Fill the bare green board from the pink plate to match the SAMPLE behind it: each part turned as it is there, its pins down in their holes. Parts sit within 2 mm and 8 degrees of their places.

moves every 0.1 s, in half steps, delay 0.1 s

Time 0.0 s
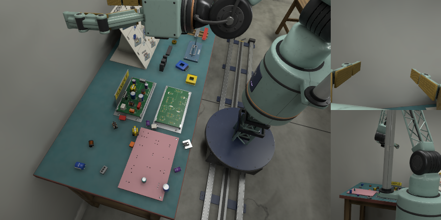C557 R459576376405519525529525592176e582453380

hold
B500496500
B500487500
B500474500
B501461500
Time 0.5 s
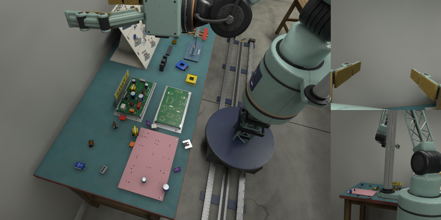C557 R460576379405518525530524592176e583453382

B501451500
B500443500
B500438500
B501436500
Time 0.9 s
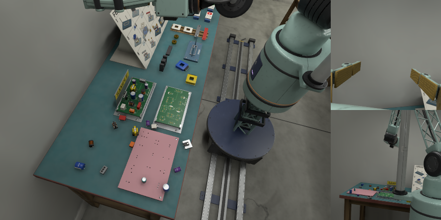C557 R466576399405518525529525592176e588453399

B501438500
B501443500
B501451500
B500461500
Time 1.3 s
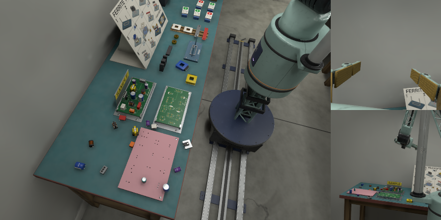C557 R472576423405518525529525592176e594453424

B500474500
B500487500
hold
hold
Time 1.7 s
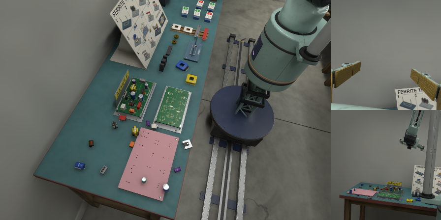C557 R475576433405519524529525593176e598453436

hold
hold
hold
hold
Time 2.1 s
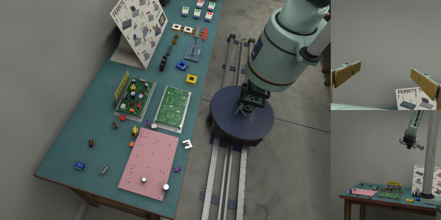C557 R475576432405518525529525592176e598453435

R510510490500500494500
R522524476500498488500
R537550459500496482500
R545572451500496476500
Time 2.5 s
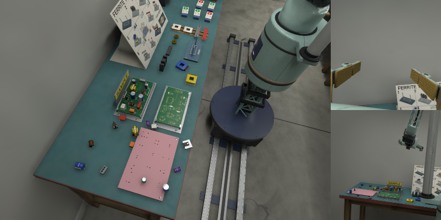C557 R478579429406523524530523593176e599453435

R547586443500496472500
R547588443498496470500
R547590445498496470500
R547590447498496470500
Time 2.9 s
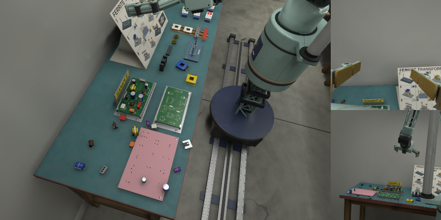C557 R488597418411539522531518593176e600455428

R545590447498494470500
R543590447498494470500
R545590449498494470500
R545590447498496470500
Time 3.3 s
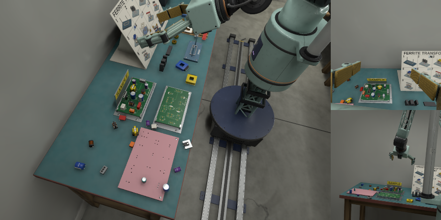C557 R497615407419555519531513594176e599458419

R543590449498496470500
R543592447498494470500
R543590449498494472500
R543590449496494472500
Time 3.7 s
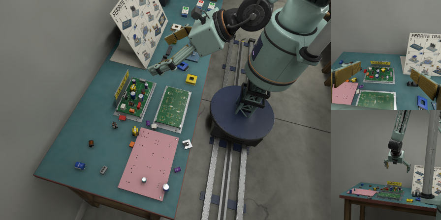C557 R506634397429569518531507595176e596464410

R541592449496496472500
R541592451496496470500
R541592451498494472500
R539590453498494474500
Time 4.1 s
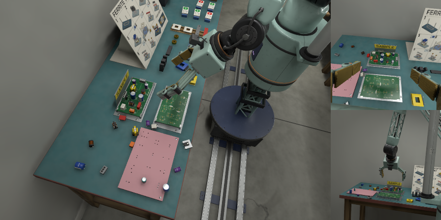C557 R515653386442580515529503596176e591472401

R533578460496496478500
R524560470496496482500
R514536484496496488500
R508522492498498492500
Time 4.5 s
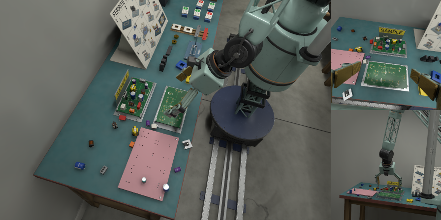C557 R521667379452587514527500596176e586481392

R504510498
hold
hold
hold
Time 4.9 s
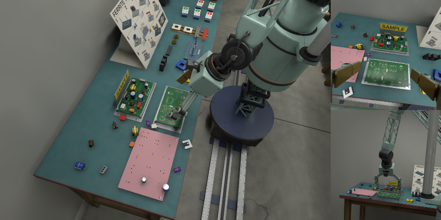C557 R522669378454588513527500596176e585482392

hold
R496490488
R492480470
R485472442
R479470420
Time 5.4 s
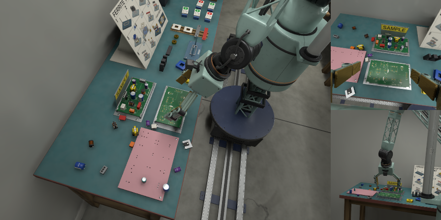C557 R521667375454588513527500596176e586481392

R477472408
R475476406
R473480404
R475482404
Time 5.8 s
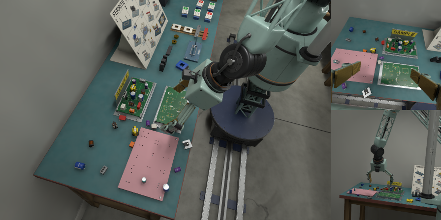C557 R517662358455588514527499596176e590482387

R475484404
R475486404
R473488406
R473492408496498502500
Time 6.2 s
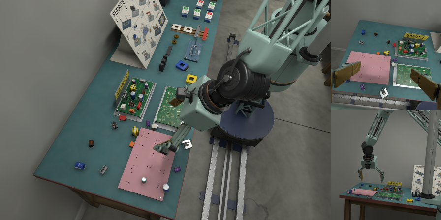C557 R512658339456588514528498596176e591487380

R477496420
R483500440
R487502462
R494504480
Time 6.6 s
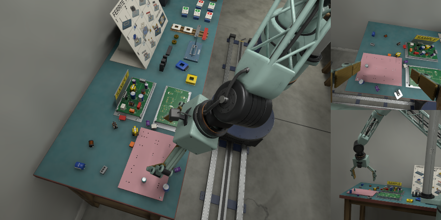C557 R507658322456589514528499596176e591494373

R496504492
hold
R500500500
hold
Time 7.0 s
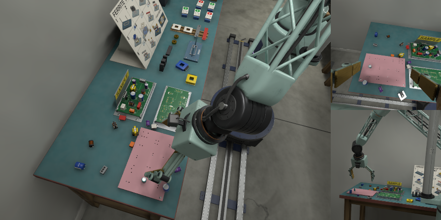C557 R506658320455588513527500596176e591495372

hold
R506498498500494500460
R514496496500488502460
R526506492500478502460
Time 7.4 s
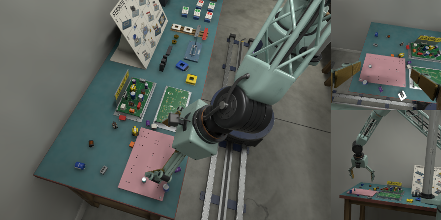C557 R507658320455588512526500597176e591495372

R534520490502470502460
R538532487502466500460
R540536485502466498460
R540540487500466496460
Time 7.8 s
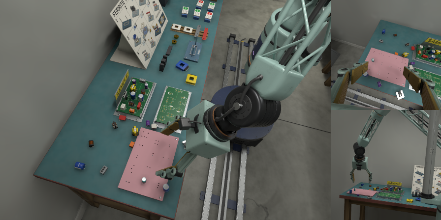C557 R513661317452587504507499600126e594493372

R540544487500466494460
R540548487500468492460
R538550485500468492460
R532548490500472492500
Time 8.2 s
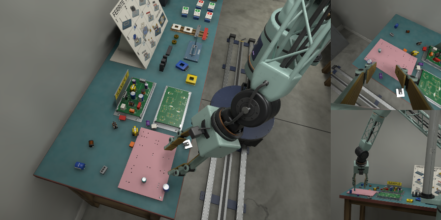C557 R521670315454589493483499598068e594494370

R526538494498480492500
R516526496498488492500
R508518498500492494500
R502510500
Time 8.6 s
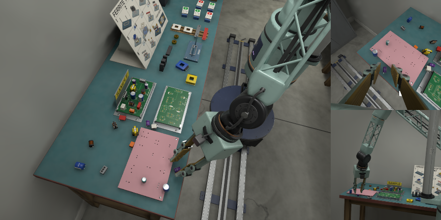C557 R526678313460590487468500595042e592497369

hold
hold
R500500500
hold
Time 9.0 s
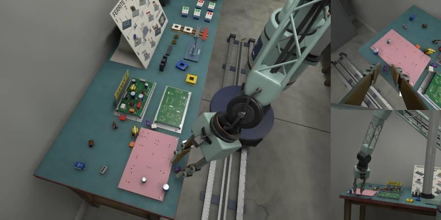C557 R527679313461591486466500594042e591498369

hold
R500510500500498498479
R500520500
R500524500498498498500
R500518500
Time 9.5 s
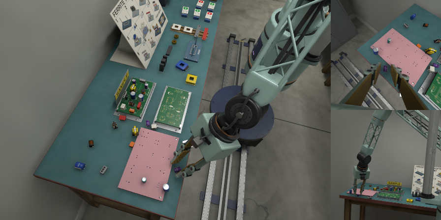C557 R527681313462591486466500594034e590499369

R500510500
R500508500
hold
hold
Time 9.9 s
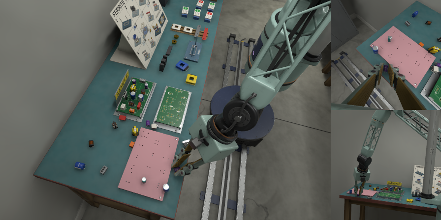C557 R527684313462591485465501594021e589501368

hold
R500500500500500500478
hold
hold
hold
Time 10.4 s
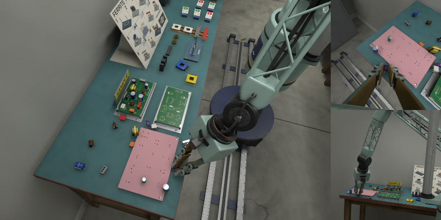C557 R527684313462591485465501594015e589501368

hold
hold
R500486500500502500500
R500474502500508500500
R500474506498520500500
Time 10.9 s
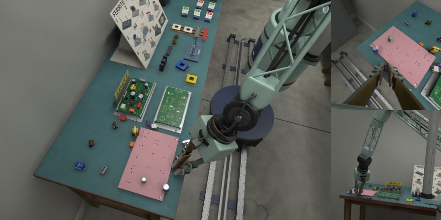C557 R527684313462591485466501594014e589501368

R498484508496532500500
R496492510494538502500
R498492510494538502500
R498494510494538502500
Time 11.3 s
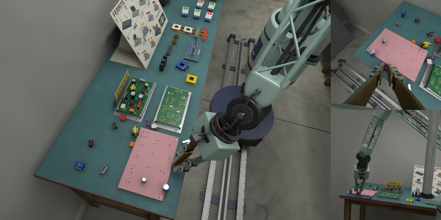C557 R526680314460591490484504599014e592498368

R498496508496540500500
R498496510496540500500
R498498510496538502500
R496498510494538502500
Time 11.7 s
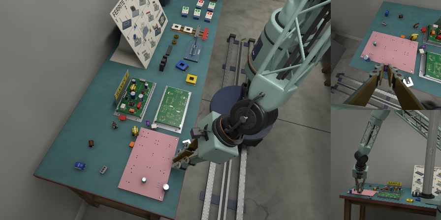C557 R526678316458591497512508599014e594499366

R496498508494538502500
R496496508494538500500
R498496508494538500500
R496498510494538500500
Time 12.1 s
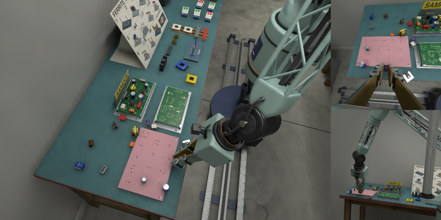C557 R525678318458590505538513592014e594500365

R496498508494538500500
R496498510494538500500
R496498508496538500500
R494500510496538500500
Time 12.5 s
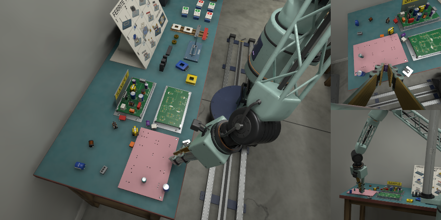C557 R525677320460591512562517577014e594502364

R494500510494538500500
R496500510494538500500
R496500508494538500500
R494500508494538500500
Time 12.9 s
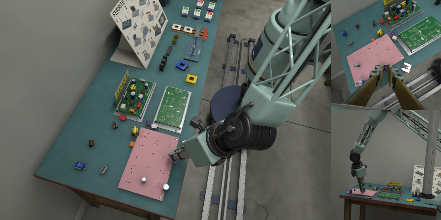C557 R524677322464592519580520557014e592504363

R494498510494538498500
R494498510494538498500
R494500510494538498500
R494500508496538498500
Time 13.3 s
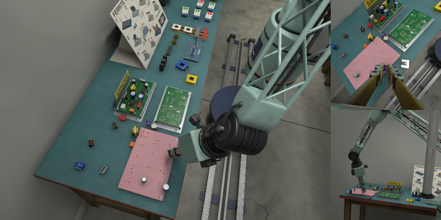C557 R523677324471593524592521532014e589506364

R494500510496538496500
R494500508496538496500
R494502510494540496500
R494500510494538496500
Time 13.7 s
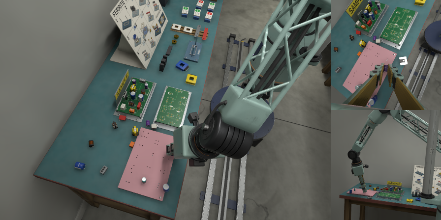C557 R522677326480594527598520505014e585508365

R494500512496538494500
R492500510496538494500
R494502510496538494500
R494502510496538494500
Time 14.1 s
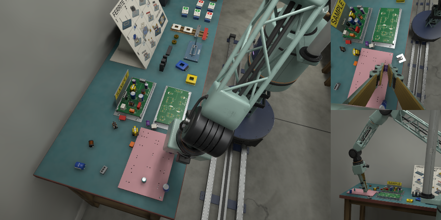C557 R520677328490595529596517477014e580511367

R494502512496538492500
R492500510496538492500
R492502512498538492500
R492500512498538492500
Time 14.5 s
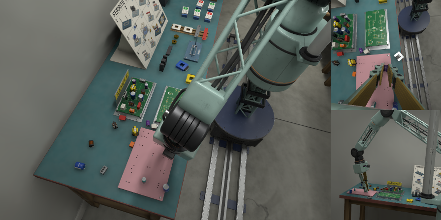C557 R519677330502596527587512451014e573513370

R494502512498538490500
R494502512498538488500
R492504512498538488500
R492504512498538488500
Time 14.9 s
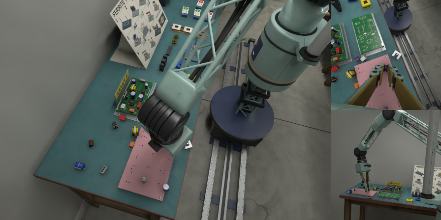C557 R518677332515596524571506430014e567516374

R492504512498538488500
R494504512500538488500
R494506512500536486500
R494506512500530488500
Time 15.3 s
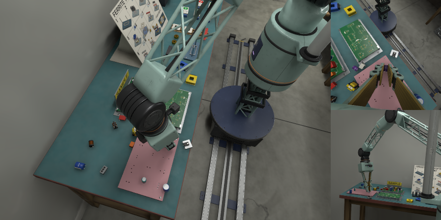C557 R516678335528594517550501413014e559520379

R494506510498524488500
R496506506500518492500
R498508504500512494500
R500512502
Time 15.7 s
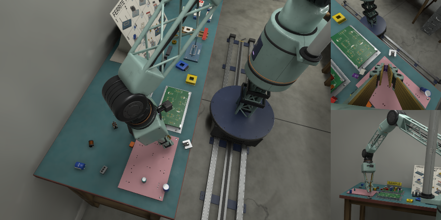C557 R515679337538592511533498406014e553524383

R500512502500502500500
R500512502
R500510500
hold
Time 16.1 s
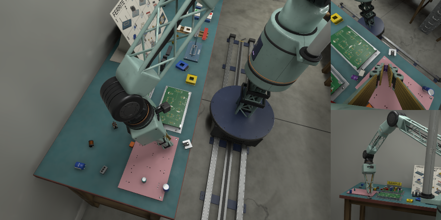C557 R515682337539591510530498405014e551526383

hold
hold
R500500500500500500510
R500500500500500500508
hold
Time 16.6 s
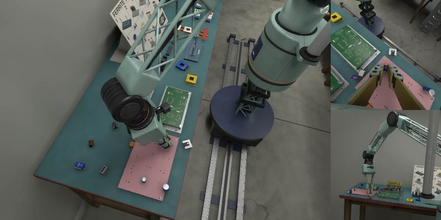C557 R515682337539591510530498405014e551527383

hold
R500500500
hold
hold
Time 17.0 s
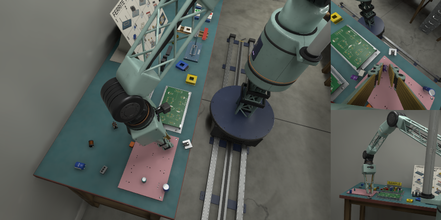C557 R515682337539592510530498405023e551527383

hold
R500486500500500500519
R500472502498502502500
R500460502492506510500
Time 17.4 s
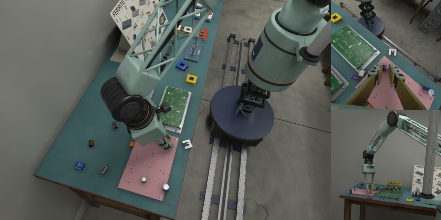C557 R515681337539592510530498405025e552526383

R502464504486508518500
R504472504480510524500
R504482506480512528500
R504488506480514532500
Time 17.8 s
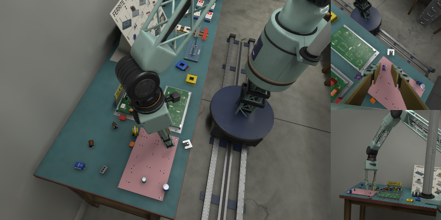C557 R516674338527596498525491404042e557511389

R506490504482512534500
R506492504484510534500
R504494502486510534500
R504496502486510534500
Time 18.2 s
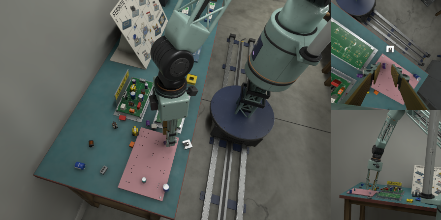C557 R517673339503599485520484403042e567495395

R506498502489508536500
R506500502491506538500
R508500500491506538500
R508502500493504538500
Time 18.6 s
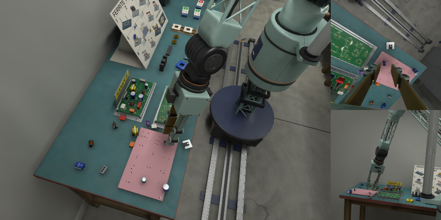C557 R518672339477595477519481404042e575488395

R506508504495502538500
R504510506497502540500
R504506500499502540500
R504508498501502540500
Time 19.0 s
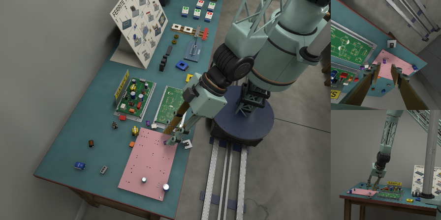C557 R519673339453584473522482404042e581488388

R504508498501500540500
R504510498501498540500
R502510498503498542500
R502514498503498542500
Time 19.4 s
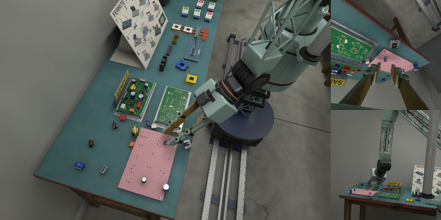C557 R520674340433569472527488405042e585497375

R504516498503498540500
R502516498503498536500
R502514496502498528500
R500512498502500520500
